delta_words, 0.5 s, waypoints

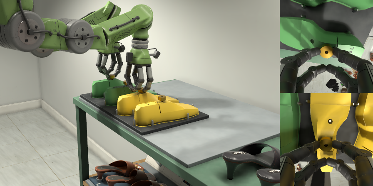R -9 367 1254, -6 100 -4, 61 0 -79, 19, tips 19 -18 146, 18 17 146, -18 5 141, -18 -5 141. L -131 366 1477, -5 100 5, -74 0 -67, 20, tips 18 18 147, 18 -18 147, -18 -7 143, -18 7 143. Base. Camera 474, 0 29 96, 100 0 0

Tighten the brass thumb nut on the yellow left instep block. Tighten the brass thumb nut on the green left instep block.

R left 1 away 20 cw 68 close 15t500515495i500478491m500492497r500508497 L right 19 away 3 cw 68 close 14t500493497i500509497m500497501r500503500 B500500500
